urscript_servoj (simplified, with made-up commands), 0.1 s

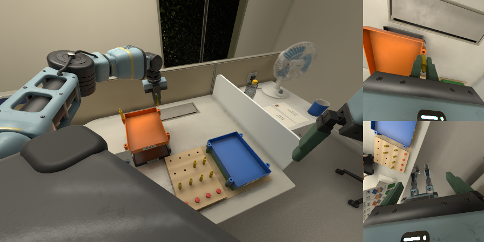R joints 113 29 -62 116 -69 115 -87, 347 -116 455, 0 0 -100, 0 -100 0, 110. L joints 112 47 -114 55 104 -76 -122, 580 480 213, 0 1 -100, 80 -61 0, 13. Torso joints 482. Base. Head 32 44. Camera 128 44 658, 61 38 -69, 53 -85 0
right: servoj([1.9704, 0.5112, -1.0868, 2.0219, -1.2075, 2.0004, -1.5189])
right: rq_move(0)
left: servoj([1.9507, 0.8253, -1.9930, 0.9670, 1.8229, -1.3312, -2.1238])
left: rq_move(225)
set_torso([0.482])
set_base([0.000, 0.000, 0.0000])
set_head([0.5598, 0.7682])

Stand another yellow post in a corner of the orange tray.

right: servoj([1.9702, 0.5111, -1.0870, 2.0210, -1.2080, 2.0004, -1.5195])
left: servoj([1.9389, 0.8231, -1.9913, 0.9632, 1.8211, -1.3219, -2.1237])
left: rq_move(255)
set_base([0.000, 0.000, -0.0001])
